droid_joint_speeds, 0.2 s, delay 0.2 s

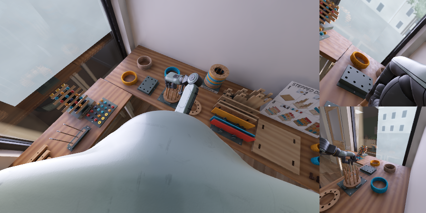R joints 20 17 95 49 -92 -64, 622 -6 992, 16 21 -97, 55 79 26, 0, tips 27 53 97, 24 57 149, 7 52 90, -14 49 80. Torso joints 754. Base. Head 5 64. Camera 87 6 1713, 44 4 -90, 9 -100 0

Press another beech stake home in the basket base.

[0.06, -0.04, 0.35, 0.04, -0.23, 0.18, 1.00, 0.000, 0.000, 0.000, -0.005, 0.002, 0.000, 0.000, 0.000, 0.000, 0.000, 0.000, 0.000, 0.000, 0.000, 0.000, 0.00, 0.00, 0.00]
